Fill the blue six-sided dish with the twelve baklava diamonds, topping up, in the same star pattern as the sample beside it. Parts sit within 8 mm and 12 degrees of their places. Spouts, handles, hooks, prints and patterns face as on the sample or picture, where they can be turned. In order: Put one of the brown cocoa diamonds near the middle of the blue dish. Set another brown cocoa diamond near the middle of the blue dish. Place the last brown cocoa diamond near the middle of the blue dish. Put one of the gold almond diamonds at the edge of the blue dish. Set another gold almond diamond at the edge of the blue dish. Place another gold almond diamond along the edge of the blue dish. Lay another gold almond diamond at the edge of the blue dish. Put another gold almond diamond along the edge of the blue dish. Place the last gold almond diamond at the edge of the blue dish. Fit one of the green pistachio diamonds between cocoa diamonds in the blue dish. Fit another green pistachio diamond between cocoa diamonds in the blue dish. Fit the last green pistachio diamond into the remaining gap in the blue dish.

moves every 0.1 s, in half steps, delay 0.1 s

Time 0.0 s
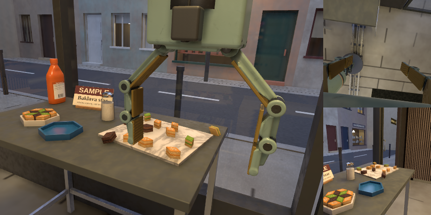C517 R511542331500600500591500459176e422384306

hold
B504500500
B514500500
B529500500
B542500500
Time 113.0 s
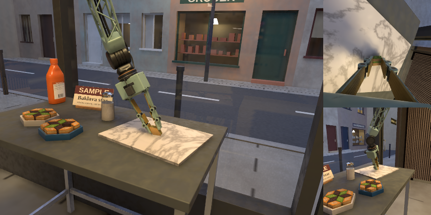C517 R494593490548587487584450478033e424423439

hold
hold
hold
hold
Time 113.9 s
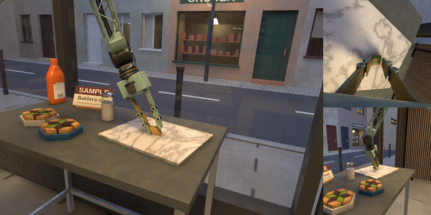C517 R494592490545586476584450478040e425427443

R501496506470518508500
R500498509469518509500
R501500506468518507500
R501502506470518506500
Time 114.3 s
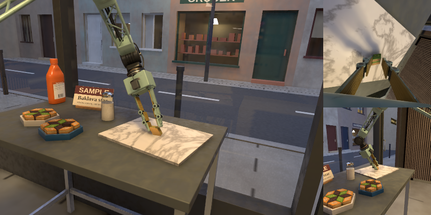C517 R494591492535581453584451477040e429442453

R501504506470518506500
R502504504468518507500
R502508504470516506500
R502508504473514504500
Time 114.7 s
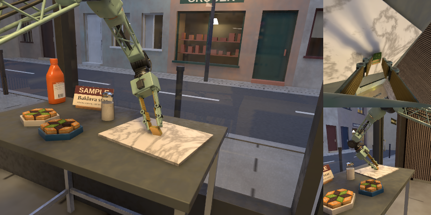C517 R494592493523571434584451477040e434461463

R501504502479510503500
R500504500487506502500
R501502497493502499500
hold
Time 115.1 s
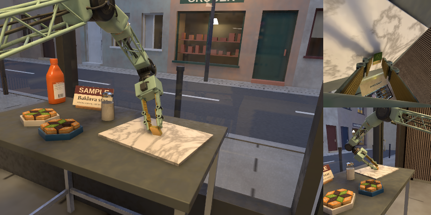C517 R494592493518565426584451477040e437472466

R501500502
hold
hold
R500500500500502500500
hold
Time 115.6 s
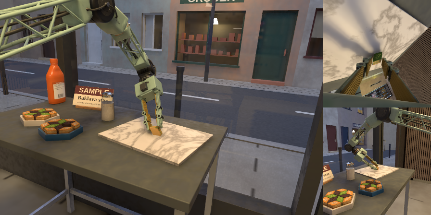C517 R494592493519564426584450478040e437473467

hold
hold
R500500500500500500493
hold
hold
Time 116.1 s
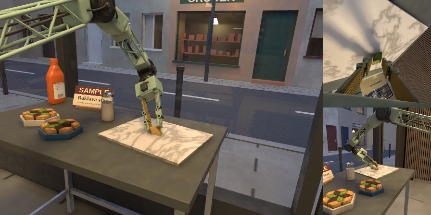C517 R495592493518564426584450477039e437473467

hold
hold
hold
R500490500
R499478498502500499500
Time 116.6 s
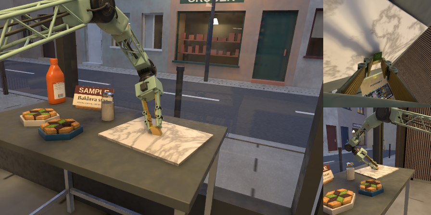C517 R495592493518564425584450477033e437473467

R498476496510498502500
R500482496520496504500
R500488496529494506500
R498488496534494506500
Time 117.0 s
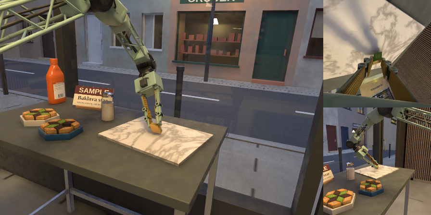C517 R494588492519573434585454474033e436459461

R493486499537494507500
R491488500539494508500
R489490501541494507500
R487490502542496504500
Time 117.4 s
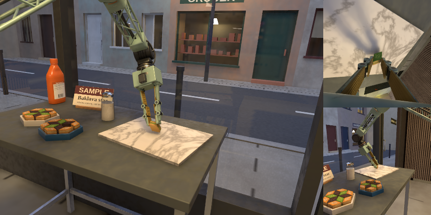C517 R493586492519588456588465468033e434438448

R486492507542496504500
R484494508542498504500
R484496508542498504500
R482498509543498501500
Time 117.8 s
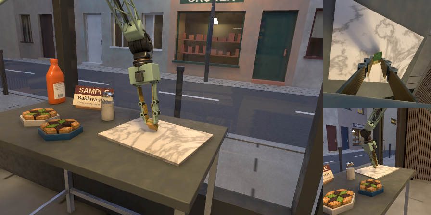C517 R490585493518597483589476462033e432422434

R478500510543498501500
R477502513542500500500
R478504515542500500500
R476506514541500498500
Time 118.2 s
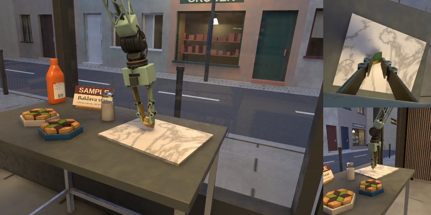C517 R485586496520597512589487457033e430411423

R476508514540502496500
R473510518539502494500
R473514518539502494500
R474518515538504491500
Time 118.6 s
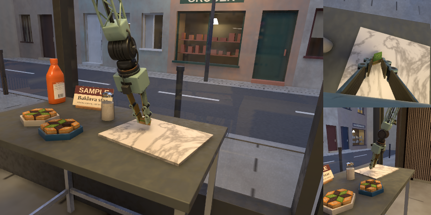C517 R480587500524589539589497454033e430408419

R471524514537504489500
R477520513537504484500
R486520509532504484500
R489520505526504485500
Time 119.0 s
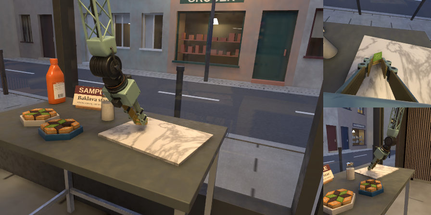C517 R475591502534574559587500450033e431414426

R497516504518502491500
R500510500509502496500
R503506501504500498500
R500502500
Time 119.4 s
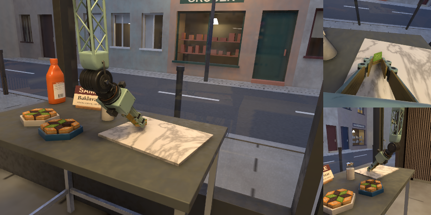C517 R475593502538567564586500449033e433420432

hold
hold
R501506502
R501510502
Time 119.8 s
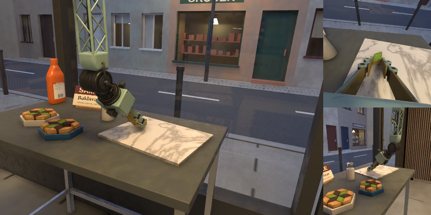C517 R475593502538567564586500449033e433420432

R500510500
R500508500
hold
hold
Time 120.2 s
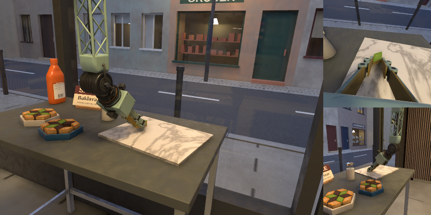C517 R475595502538567564586500449033e434422433

R499500498
hold
R500500500500500500506
hold
hold
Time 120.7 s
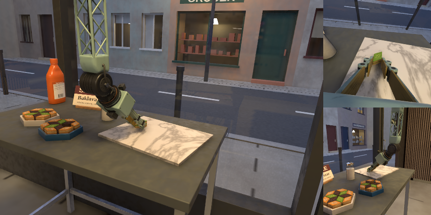C517 R475595502538567564586500449033e434422433

hold
hold
hold
R501496502491500504500
R503492505482500509500
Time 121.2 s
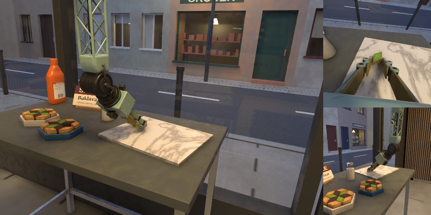C517 R475595502538567564586500449039e433421432

R504488509476500514500
R505488506471500518506
R505486506469500519500
R505486506469500519500
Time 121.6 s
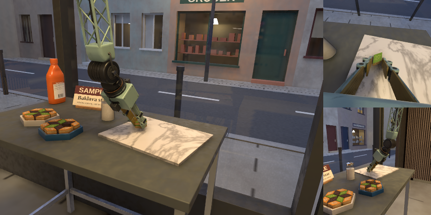C517 R476593503530581551586500449039e430413426

R505490511468500518500
R506492508468500518500
R504494509471500518500
R506496508471500518500
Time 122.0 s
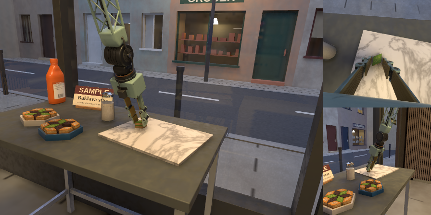C517 R477591505519593532586500449045e429412425

R504496509471500518500
R505498511470500517500
R506500508472500516500
R505502506476500514500
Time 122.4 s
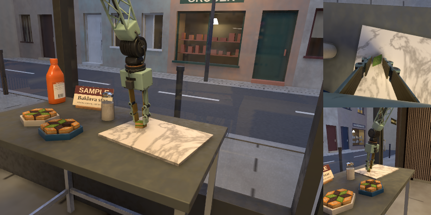C517 R478590507507599511586500449045e433419431

R502502504483500511500
R501502502489500505500
R500502500
hold
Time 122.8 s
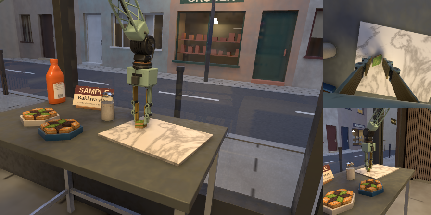C517 R479590508500600500586500449045e435424435

hold
R500500500502500499487
hold
hold
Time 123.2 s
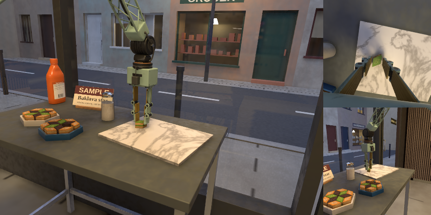C517 R479590508500600500586500449042e435424435

hold
hold
hold
R498480501
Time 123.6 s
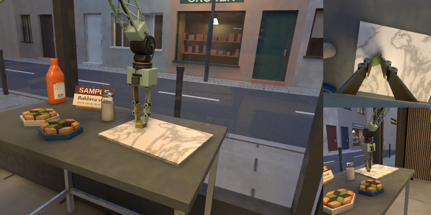C517 R479590508500600500586500449032e435424435

R493460499501502502500
R471440492501512502500
R447438483500520500500
R421450478500526500500
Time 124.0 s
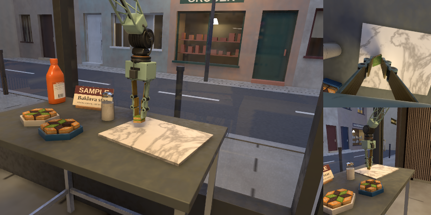C517 R473580507500600501582501443032e429416429

R403468474498526501500
R397488470498526501500
R394494469498526501500
R394496469497526504500
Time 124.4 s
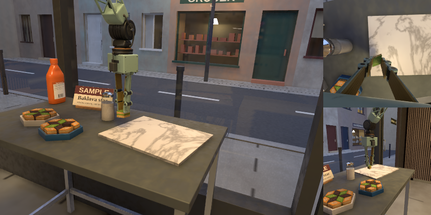C517 R452575501502600502569500428032e416406424

R397500470497526504500
R395502471497526504500
R394500469497526504500
R395500471497526504500
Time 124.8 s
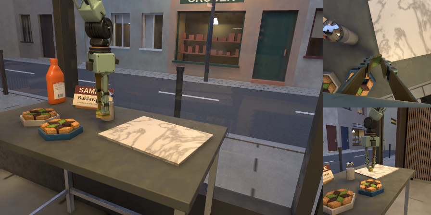C517 R430575494502600501554500416032e404400421

R396502468498526505500
R395506471500526504500
R398510469499526503500
R411516477497526504500
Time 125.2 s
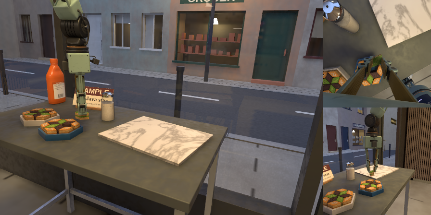C517 R409576488502600502537501407032e392396418

R430518480498524505500
R460520491498518505500
R479516494500510504500
R496510500499504503500
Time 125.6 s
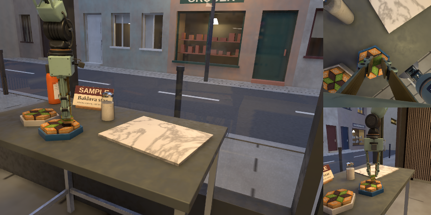C517 R398580485501600501524501403032e387397420

hold
hold
hold
hold
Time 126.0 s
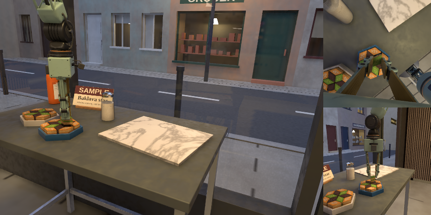C517 R398580485500600500524500403032e387397420

R503510501
R503520501
R503528501
R500528500
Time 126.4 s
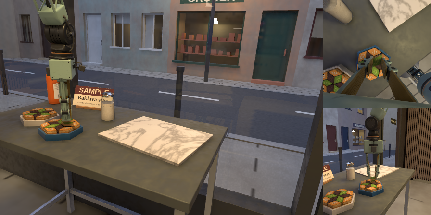C517 R399584485500600500524500403032e388399423

R499524498
R500520500
R500514500
R500510500
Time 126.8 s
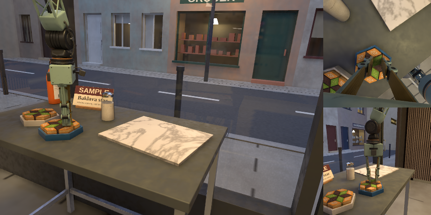C517 R399588485500600500524500403032e389401426

hold
hold
hold
R500500500500500500505
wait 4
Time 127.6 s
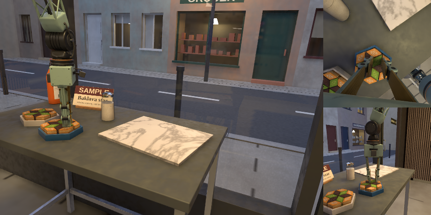C517 R399588485500600500524500403032e389402427

hold
hold
hold
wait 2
R500480500
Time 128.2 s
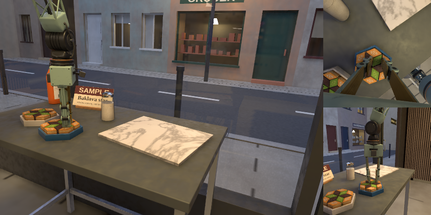C517 R399588485500600500524500403038e389402427

R500458500500500500540
R498432501500500500540
R498418505500500500540
R497408508498500501540
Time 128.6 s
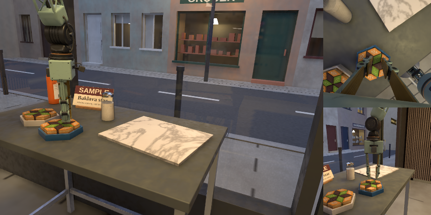C517 R399578485500600501524501403046e387395417

R496408511498500501540
R496418515498500501540
R494430516498500501540
R497454512498500501540
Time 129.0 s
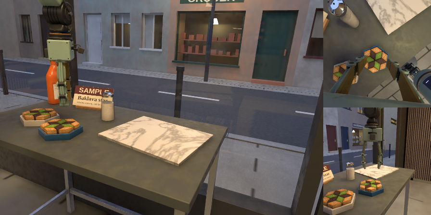C517 R398560488500600501524501403095e385388407

R497474508500500500528
hold
hold
hold
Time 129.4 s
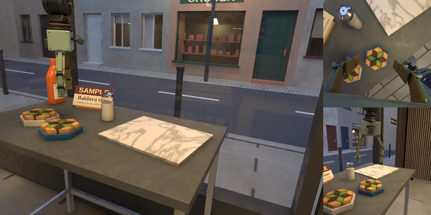C517 R397555489500600501524501403130e384388405

hold
hold
hold
hold
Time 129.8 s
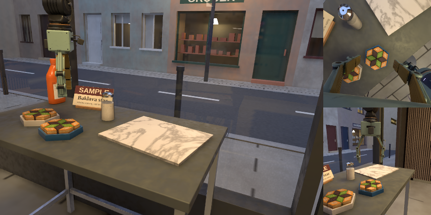C517 R397555489500600501524501403130e384388405

hold
hold
hold
hold
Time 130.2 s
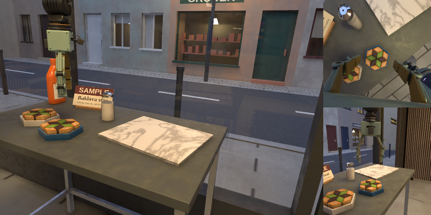C517 R397555489500600501524501403130e384388405

done
